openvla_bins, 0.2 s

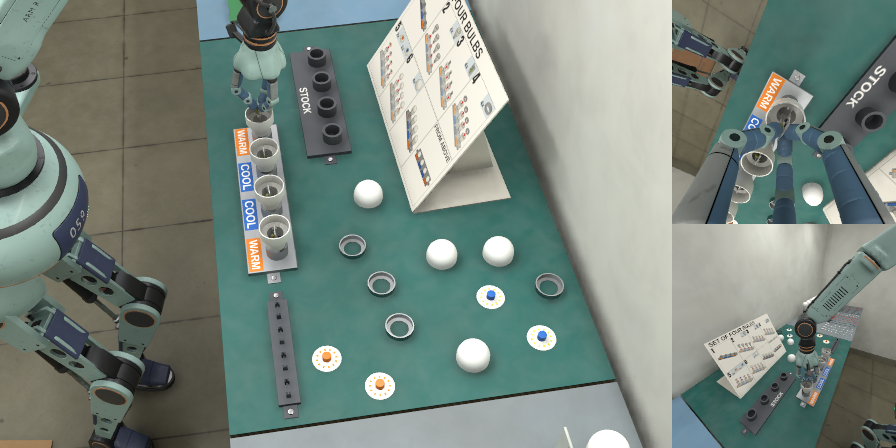R -147 -233 1654, -7 63 77, 99 -7 15, 2, tips 0 -11 146, 6 5 145, -6 5 145. Base. Camera 1265, -2 -62 -78

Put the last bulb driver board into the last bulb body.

127 130 131 123 130 129 0 128 128 128 128 128 128 128 128 128 128 128 128
